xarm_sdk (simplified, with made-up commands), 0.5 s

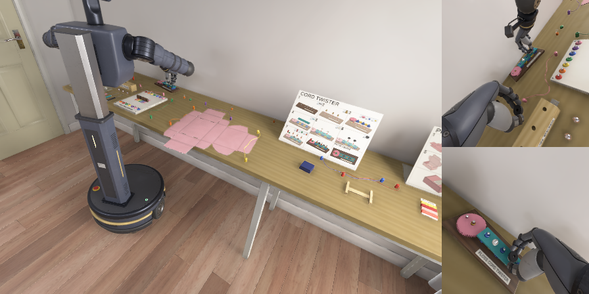R 614 -128 59, 0 0 -100, 94 -33 0, 23, tips 14 29 124, 24 67 125, 6 67 125, -9 41 58, -22 40 52. L 520 170 133, 1 0 -100, -70 71 -1, 19, tips 15 -30 125, 24 -63 125, 6 -64 126, -9 -41 62, -21 -39 57. Base. Camera -1022 -819 723, 80 12 -59, 20 -98 8
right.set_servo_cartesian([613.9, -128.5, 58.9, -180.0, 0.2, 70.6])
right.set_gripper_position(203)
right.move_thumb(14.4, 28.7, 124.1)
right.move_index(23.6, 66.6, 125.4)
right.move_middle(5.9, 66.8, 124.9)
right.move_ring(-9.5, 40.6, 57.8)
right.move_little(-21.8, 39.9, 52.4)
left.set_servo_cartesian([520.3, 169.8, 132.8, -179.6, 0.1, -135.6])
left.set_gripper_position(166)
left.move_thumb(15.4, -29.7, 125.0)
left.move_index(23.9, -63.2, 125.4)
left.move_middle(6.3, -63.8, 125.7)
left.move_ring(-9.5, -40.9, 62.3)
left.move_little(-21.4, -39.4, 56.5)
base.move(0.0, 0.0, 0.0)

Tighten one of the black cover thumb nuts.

right.set_servo_cartesian([614.9, -129.3, 59.5, -180.1, 0.0, 87.0])
right.set_gripper_position(274)
right.move_thumb(14.5, 23.9, 124.1)
right.move_index(23.6, 70.6, 125.4)
right.move_middle(5.9, 69.5, 124.9)
right.move_ring(-9.6, 40.6, 63.8)
right.move_little(-21.2, 39.1, 56.5)
left.set_servo_cartesian([520.2, 170.0, 132.7, -179.6, 0.1, -135.6])
left.set_gripper_position(35)
left.move_thumb(15.1, -33.1, 123.5)
left.move_index(23.5, -61.6, 124.4)
left.move_middle(6.3, -62.3, 125.2)
left.move_ring(-9.5, -41.0, 62.2)
left.move_little(-21.3, -39.4, 56.4)
